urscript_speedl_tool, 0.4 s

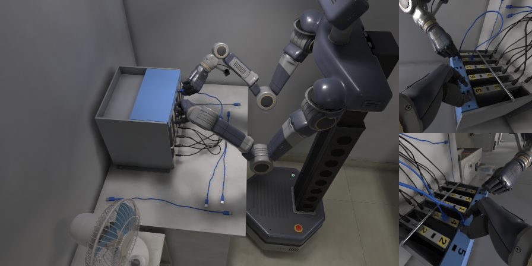R -86 930 1024, -76 63 16, -11 12 -99, 2, tips 15 35 124, 16 59 125, 6 45 63, -10 43 56, -22 41 51. L -105 921 847, -70 70 15, -16 5 -99, 9, tips 15 -30 125, 15 -64 125, 7 -43 74, -10 -41 66, -21 -39 59. Base. Camera 1234, -1 77 64, 100 2 0

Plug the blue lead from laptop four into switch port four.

speedl(in_tool([-0.009, -0.001, 0.009, 0.00, 0.00, 0.00]), a=5) # right
rq_move(253) # right
set_thumb([0.000, 0.000, 0.000]) # right
set_index([0.000, 0.000, 0.000]) # right
set_middle([0.000, 0.000, 0.000]) # right
set_ring([0.000, 0.000, 0.000]) # right
set_little([0.000, 0.000, 0.000]) # right
speedl(in_tool([0.000, 0.000, 0.000, 0.00, 0.00, 0.00]), a=5) # left
rq_move(231) # left
set_thumb([0.000, 0.000, 0.000]) # left
set_index([0.000, 0.000, 0.000]) # left
set_middle([0.000, 0.000, 0.000]) # left
set_ring([0.000, 0.000, 0.000]) # left
set_little([0.000, 0.000, 0.000]) # left
set_base([0.000, 0.000, 0.000])
